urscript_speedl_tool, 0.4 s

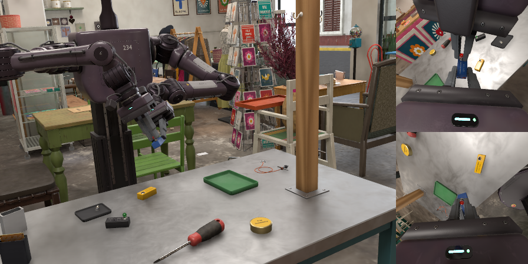R -157 301 1157, 44 90 -5, -82 42 40, 10. L -145 318 1195, 11 53 -84, -88 45 17, 24. Camera 1337, -2 25 97, 100 7 0

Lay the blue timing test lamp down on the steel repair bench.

speedl(in_tool([0.001, 0.000, 0.000, 0.00, -0.01, 2.08]), a=5) # right
rq_move(234) # right
speedl(in_tool([0.000, 0.000, 0.000, 0.00, 0.00, 0.00]), a=5) # left
rq_move(255) # left
